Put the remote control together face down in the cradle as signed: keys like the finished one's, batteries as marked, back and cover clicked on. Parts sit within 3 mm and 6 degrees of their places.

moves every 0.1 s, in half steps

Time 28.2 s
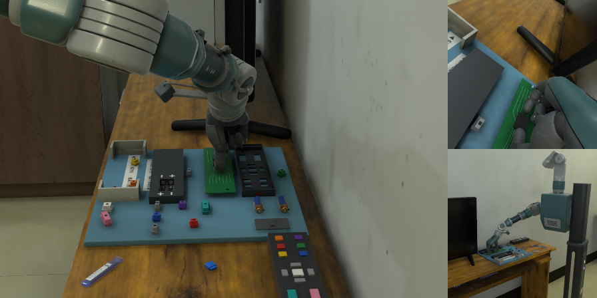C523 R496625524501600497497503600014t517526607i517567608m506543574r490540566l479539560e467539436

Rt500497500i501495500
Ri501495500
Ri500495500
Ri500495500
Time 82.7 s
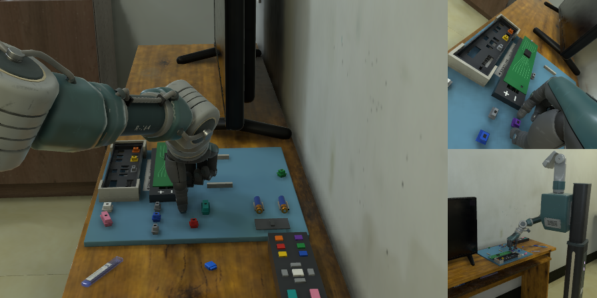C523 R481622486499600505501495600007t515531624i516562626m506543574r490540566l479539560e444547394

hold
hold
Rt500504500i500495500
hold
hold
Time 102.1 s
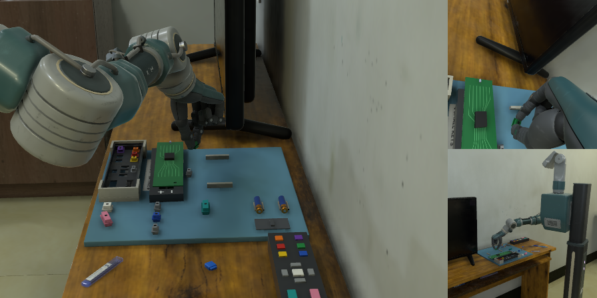C523 R482612525504600505547494588000t515536624i516557625m506544568r490541561l478541555e455559420

R412500524500464503500
R414500523499464502500e507492505
R414498523500464500500
R414500523500466500500
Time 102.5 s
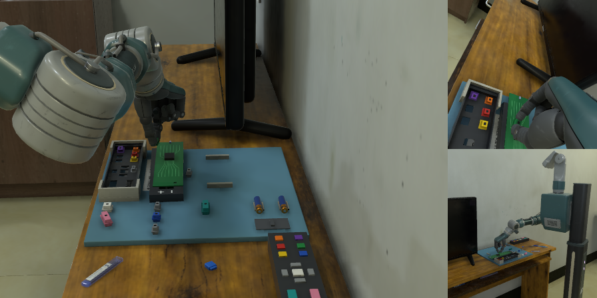C523 R464612529501600505523494597000t515536624i516557625m506544568r490541561l478541555e455558421

R416502522500466500500
R427506520499470502500
R443510516499476502500
R462516510500486500500
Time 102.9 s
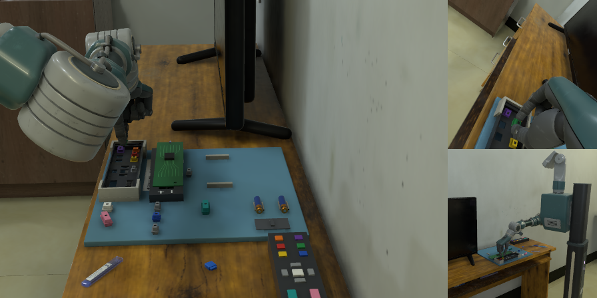C523 R450614533500600505503495600000t515536624i516557625m506544568r490541561l478541555e456559424

R479520505500492500500
R492514501
hold
hold
hold
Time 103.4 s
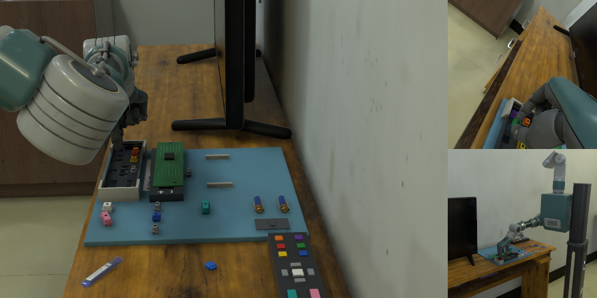C523 R449616533500600505501495600000t515536624i516557625m506544568r490541561l478541555e455560425

R497512500500504497500
R497522500498506496500
R497518500
hold
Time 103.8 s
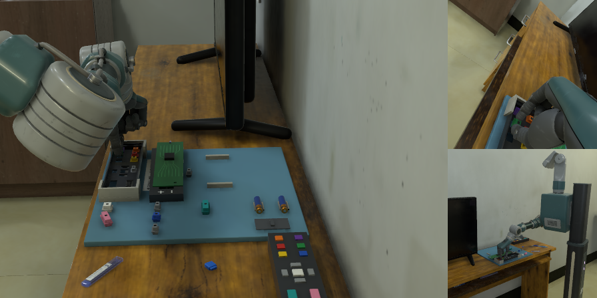C523 R449619533501600504503496600000t515536624i516557625m506544568r490541561l478541555e454562425

hold
R497500500
Rr500500499l500500499
Rt500501500i500499500l500500499
Rt500499500i500501500r500500501l500500501
Rt500499500i500501500r500500501l500500501
Rt500498500i500502500
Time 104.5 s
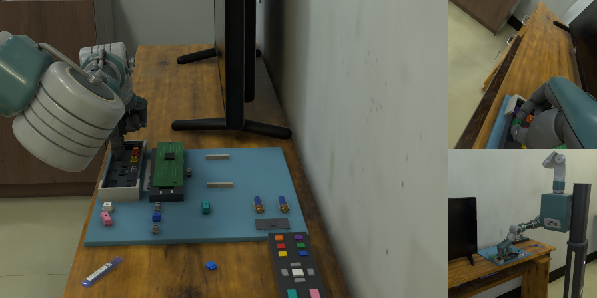C523 R449619533501600504503496600001t515535624i516558625m506544568r490541561l478541555e454563425

Rt500498500i499503500
Rt500498500
Rt500498500m500500502r500500502l501500501
R497496500l501499502
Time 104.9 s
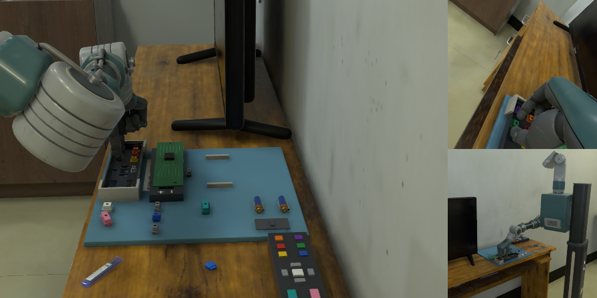C523 R449619533501600504503496600004t515533624i516560625m506544568r490541561l478541555e454563425

R497478500i500501500m500500502l500500501
R500460497i500501500m500500502r500500502l500500501
R505454482m500499503l500500501
R514462459i500501500m500499503r500500502l501499502
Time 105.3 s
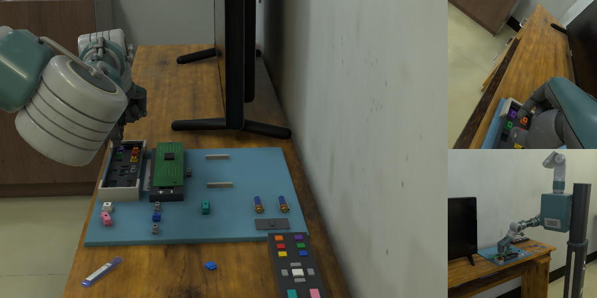C523 R449613531501600504503496600005t515532624i516562625m507543571r490541564l478540557e455560423

R526476431500498500500m500500502l501499502
R533488411m500501502r500500501e487450413
R538494400t500499500e479444407
R538498400r500499501
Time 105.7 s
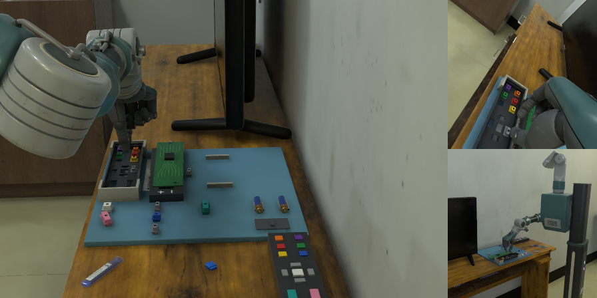C523 R456609514501600505503495600006t515532624i516562625m507543574r490541565l479539559e453550407

R538500400502498501500
R538502400
R538502400499498502500
R538504404
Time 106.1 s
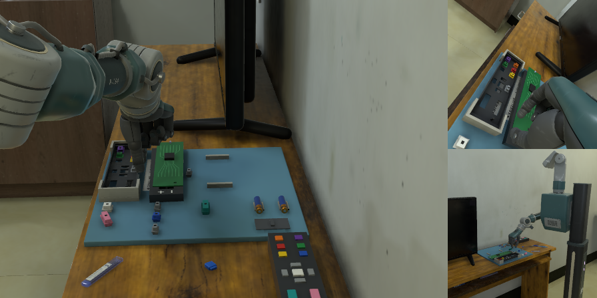C523 R465609493500600506502494600007t515531624i516562625m507544574r490540566l479539559e445540391

R533510414500498500500
R528518425
R517524451
R507528476
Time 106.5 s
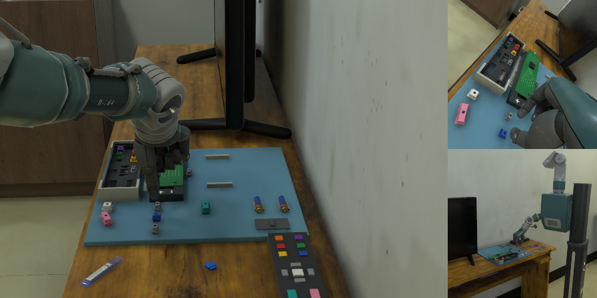C523 R471613477500600506501494600007t515531624i516562625m507544574r490540566l479539559e438537383

R500520493
hold
R499500502
hold
R499502502
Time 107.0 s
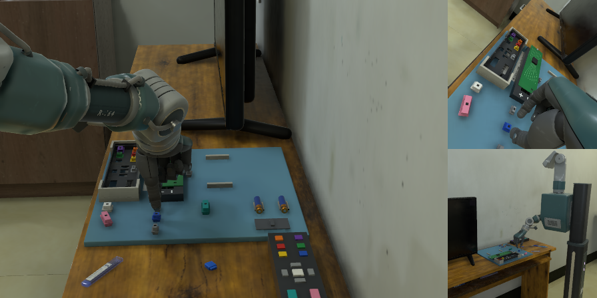C523 R472615476500600506501494600007t515531624i516562625m507544574r490540566l479539559e438537383

R497514500
R496528499499500502500
R494532501
R498526503
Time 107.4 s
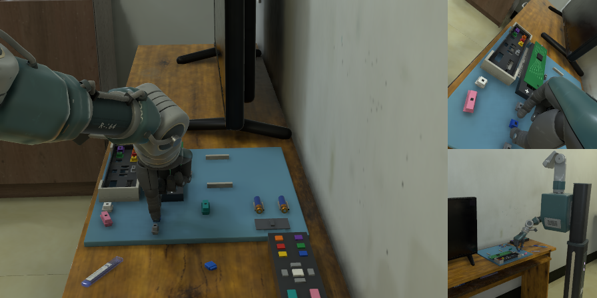C523 R471620476499600505501495600007t515531624i516562625m507544574r490540566l479539559e439540384

R499514502
hold
hold
hold
Rt500505500i500496500
